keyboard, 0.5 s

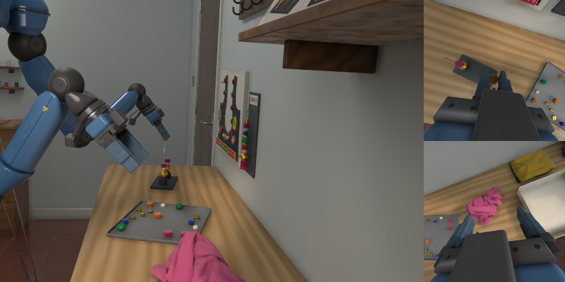R -156 199 889, 70 71 -2, -3 0 -100, 94. L -185 278 1748, 55 82 14, 25 0 -97, 21. Camera 515, 1 16 99, 100 -5 0

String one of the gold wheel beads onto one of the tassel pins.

L> a2 f1 w16 x21
